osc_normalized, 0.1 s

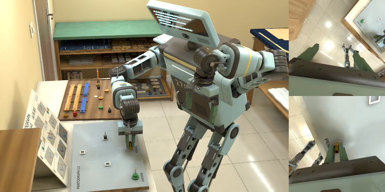R 506 46 49, 0 0 -100, 88 -48 0, 15. L 452 418 389, 0 0 -100, 0 -100 0, 110. Base. Camera 1302 1205 1067, -53 -70 -47, -80 60 1

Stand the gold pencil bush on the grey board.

[0.000, 0.000, 0.000, 0.000, 0.000, 0.000, 0.86, 0.000, 0.000, 0.000, 0.000, 0.000, 0.000, -1.00, 0.000, 0.000, 0.000]
